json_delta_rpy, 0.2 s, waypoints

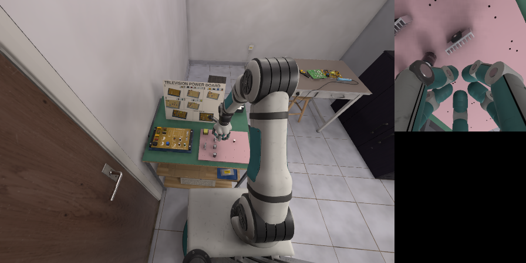R 541 27 93, 0 -1 -100, -11 -99 1, 18, tips 0 -17 147, 16 -5 147, 10 14 147, -10 14 147, -16 -5 146. Base. Camera 15 186 897, 58 -1 -82, -2 -100 0

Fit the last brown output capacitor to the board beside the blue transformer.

{"arm": {"position": {"x": 4.1, "y": -51.4, "z": -1.9}, "rotation": {"roll": -0.3, "pitch": 0.0, "yaw": 0.0}, "index": {"index_x": -0.2, "index_y": -0.1, "index_z": -0.8}, "middle": {"middle_x": 0.2, "middle_y": -0.2, "middle_z": 0.0}, "ring": {"ring_x": 0.1, "ring_y": 0.0, "ring_z": 0.0}, "little": {"little_x": 0.1, "little_y": 0.0, "little_z": 0.0}}, "base": {"forward": 0.2, "left": 0.1, "turn_left": 0.0}}
